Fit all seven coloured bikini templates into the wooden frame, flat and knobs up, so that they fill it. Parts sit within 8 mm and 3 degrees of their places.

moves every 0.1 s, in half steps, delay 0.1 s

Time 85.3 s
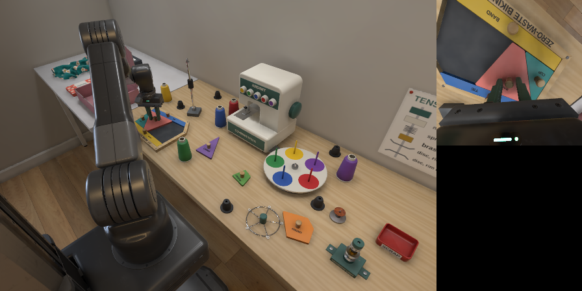C541 R417671500500600500401500516036e420554428

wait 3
R504476495
R512456489500502500500
R538442470502510499500
R564442448500520500500
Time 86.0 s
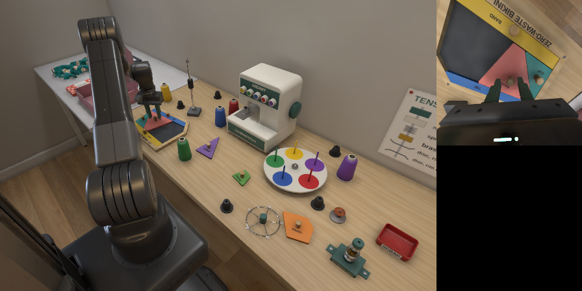C541 R418667500500600500401500517036e421551426

R582452433500526500500
R588470424500530500500
R589484421500534500500
R592486421500536500500
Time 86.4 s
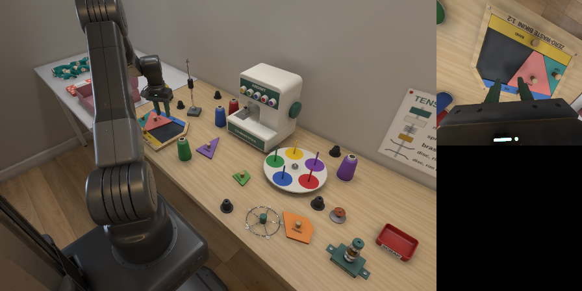C541 R434657487500600501406500534036e430536418

R592486421499536498500
R592484421499536498500
R593486423500536500500
R594488425500532500500
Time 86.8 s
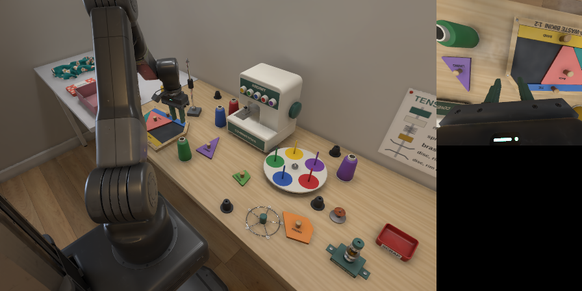C541 R454655470500600500418500558036e441526411

R597496425499526498500
R593504427499522498500
R579522438500516500500
R560538453500512500500
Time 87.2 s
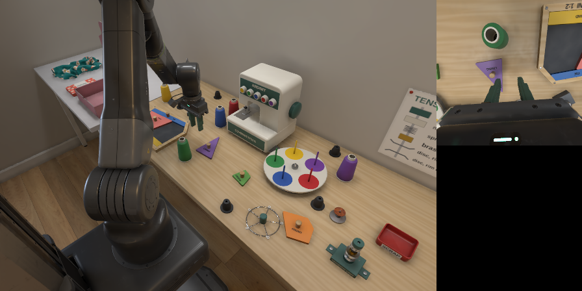C541 R474654455500600500432500574036e453520404

R533540473
R513530487
R501516494
hold
